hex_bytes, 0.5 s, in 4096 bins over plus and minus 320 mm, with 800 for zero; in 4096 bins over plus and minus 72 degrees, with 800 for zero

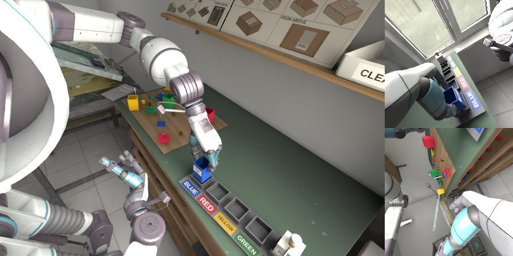R -229 488 434, -70 -50 51, 10 64 76, 119, tips 21 -14 152, 30 130 154, 6 130 155. L 50 508 442, 0 100 0, -66 0 75, 26, tips 21 -26 153, 22 -89 155, 9 -56 79. Base. Camera 1395, 2 63 78, 100 -3 0

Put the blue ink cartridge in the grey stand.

80080080080080080000080080080080080080080080080080280084E800800800E97800800800800800800800800800800800800
